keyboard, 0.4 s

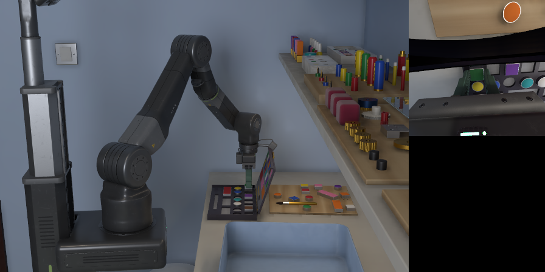R 149 693 1971, 0 100 0, -6 0 -100, 27. Base. Camera 731, 0 25 97, 100 2 0

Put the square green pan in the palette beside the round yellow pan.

> a1 f9 x27
